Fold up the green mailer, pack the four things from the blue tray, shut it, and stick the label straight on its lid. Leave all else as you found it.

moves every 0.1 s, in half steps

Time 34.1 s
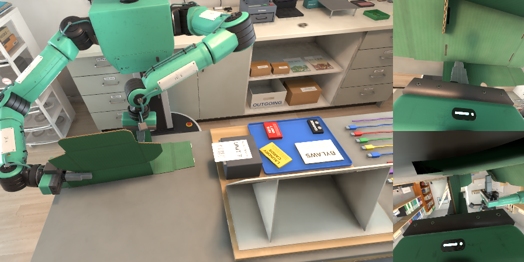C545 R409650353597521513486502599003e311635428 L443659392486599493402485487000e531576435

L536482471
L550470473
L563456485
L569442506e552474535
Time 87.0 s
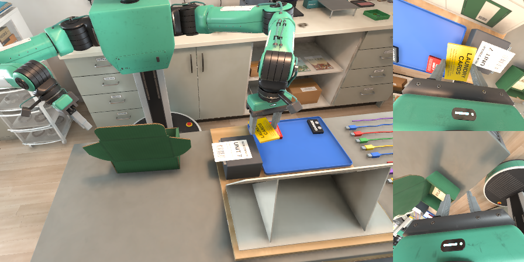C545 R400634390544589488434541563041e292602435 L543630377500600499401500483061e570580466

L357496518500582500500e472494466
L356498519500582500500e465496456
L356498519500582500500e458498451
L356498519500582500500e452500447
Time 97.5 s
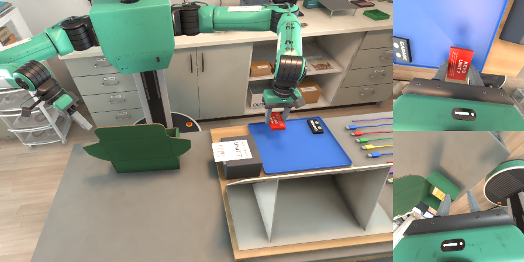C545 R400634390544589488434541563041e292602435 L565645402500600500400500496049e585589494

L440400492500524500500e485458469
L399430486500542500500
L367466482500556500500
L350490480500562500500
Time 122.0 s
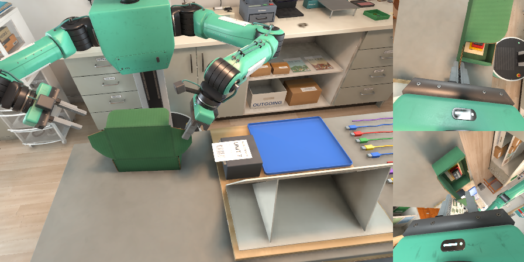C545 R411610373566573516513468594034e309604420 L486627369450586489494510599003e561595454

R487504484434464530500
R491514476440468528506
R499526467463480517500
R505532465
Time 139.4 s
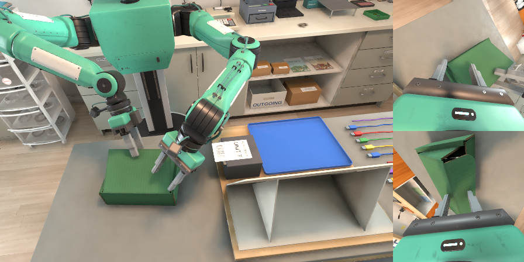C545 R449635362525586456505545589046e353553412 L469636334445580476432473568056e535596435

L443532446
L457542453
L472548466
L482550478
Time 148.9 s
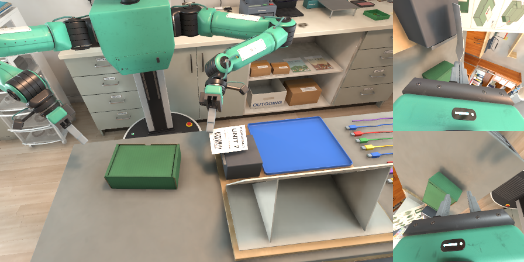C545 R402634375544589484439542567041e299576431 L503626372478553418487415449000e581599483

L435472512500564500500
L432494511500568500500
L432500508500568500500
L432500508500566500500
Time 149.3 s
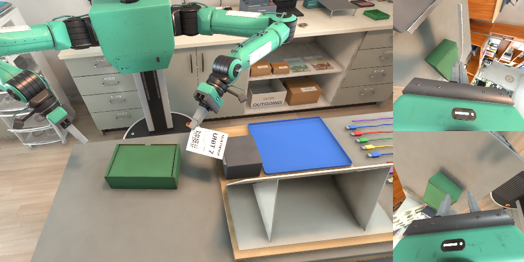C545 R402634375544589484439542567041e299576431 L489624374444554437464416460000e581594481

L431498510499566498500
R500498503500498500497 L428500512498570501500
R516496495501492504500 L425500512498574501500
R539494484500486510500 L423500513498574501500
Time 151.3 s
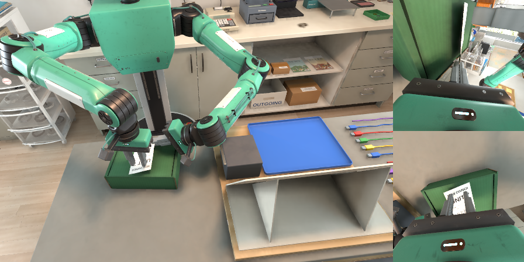C545 R450638353500600500401500512026e373572404 L457643379412542523459409511000e550621448

hold
hold
R500512503 L500498503500504500500
R501526504 L503498503500506500500
R500532503
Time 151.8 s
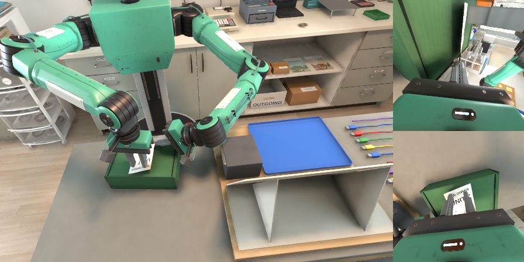C545 R451640353500600500401500512026e373574404 L458643379413542525460409512000e550621447

R498524501
R498520501
R500518503
R500520503
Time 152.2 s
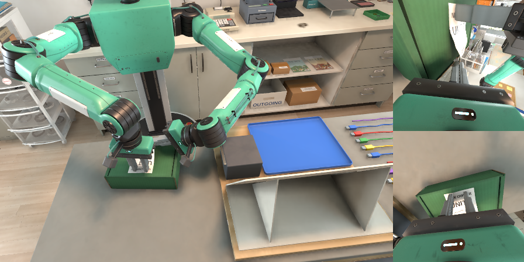C545 R451645353500600500401500512025e374576403 L458643379413542525460409512000e550621447

R500518503
R498518501 L497496503
L497496503500502500512
L497496503
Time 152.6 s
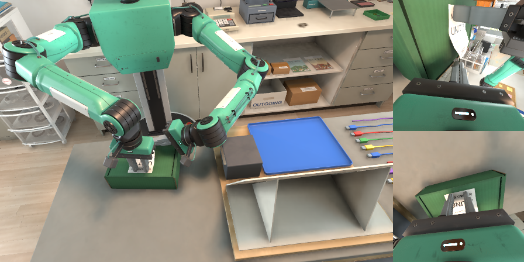C545 R451645353500600499401500512025e374576403 L458642378413542525459409512000e549621447

hold
hold
hold
hold
hold
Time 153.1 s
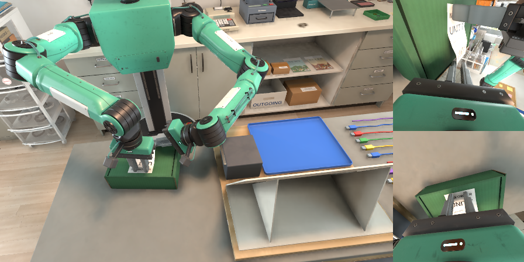C545 R451645353500600499401500512025e374577403 L458642379413542525459409512012e549621447

hold
L503498500
L515492496
R498516504 L528482493
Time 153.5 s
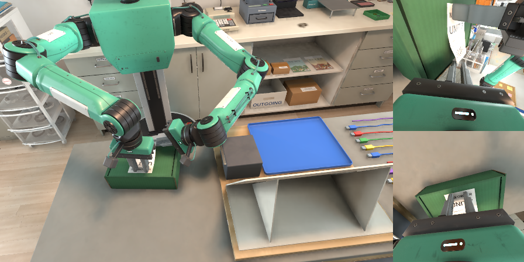C545 R451645353500600499401500512025e374577403 L458642379413542526460409513012e550621447

R499502508 L540470496
R498490517 L548460499500500500515
R500486538 L558442508e526468513
R500488554 L560428511500500500531e528460516
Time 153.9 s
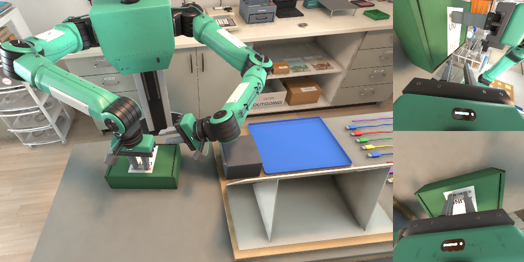C545 R451645356500600500401500512026e372575404 L469634378413542526460409512027e554617450

R501500548 L559426509
R500512531 L552434504500500500522
R497520513 L546446499
R498520504 L537454501
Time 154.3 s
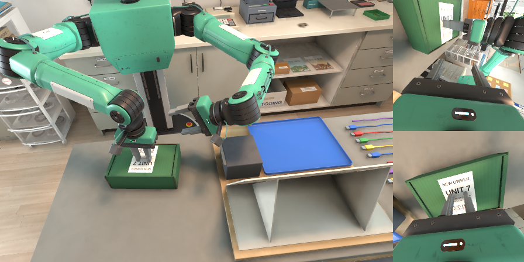C545 R451646363500600500401500512025e369574404 L480620378413542525460409512070e558610452

L521472504
R497512503
R498500507
R498486517e498488504
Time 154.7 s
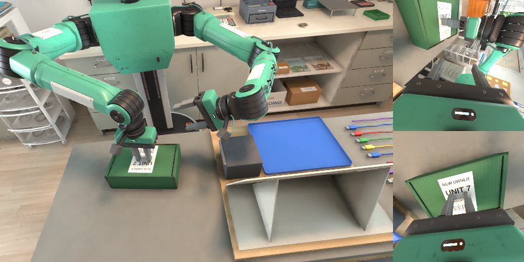C545 R451646363500600499401500512026e369574404 L483617378413542525460409512070e559609453

R499484537e495484504
R499488552e491482505
R501502548500500500500e494492502
R501512530e499506498
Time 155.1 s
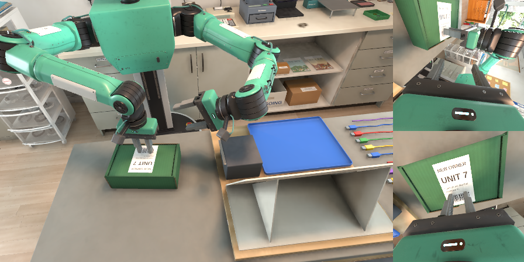C545 R452644371500600500401500512026e367570405 L483617379413542525460409512070e559609453

R500518513e502514496
R498518504
R497512503
hold
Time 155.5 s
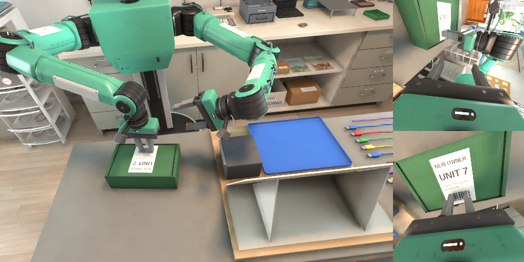C545 R452646373500600499401500512025e367570405 L483617379413542525460409512070e559609453

hold
hold
hold
L497498500
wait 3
R497488503
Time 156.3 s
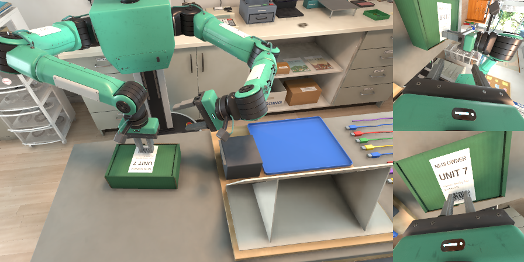C545 R452646373500600499401500512025e367570405 L483617378413542525460409512070e559609452

R496462501501500502516
R489426496
R479402494500500500533
R469392487e480456516
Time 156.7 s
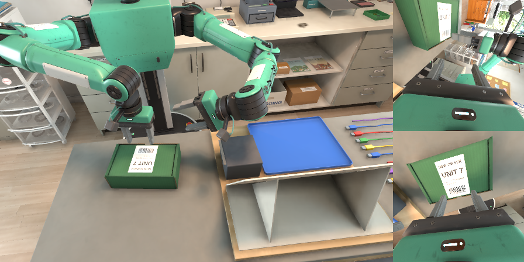C545 R449631371500600499401500512066e364565406 L483617378413542525460409512070e559609453

R466394484500500500518e481456518
R469408484e486466514
R477430488e492478509
R487460493
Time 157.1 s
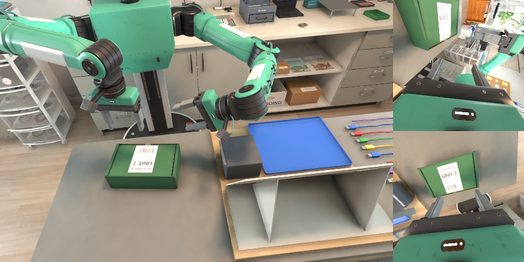C545 R444614368500600500401500512080e361557410 L483617378413542525460409512070e559609452

hold
hold
hold
hold
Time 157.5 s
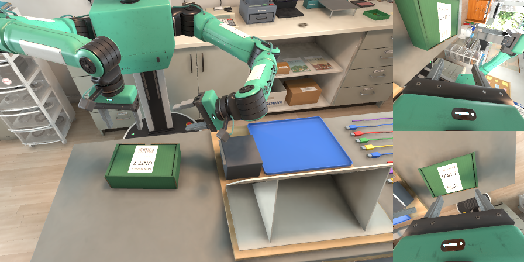C545 R444613368500600500401500512080e360556410 L483617378413542525460409512070e559609452

hold
hold
hold
hold
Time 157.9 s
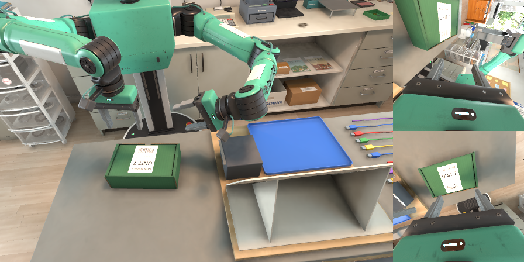C545 R444613368499600500401500512080e360556410 L483617378413542525460409512070e559609452

done
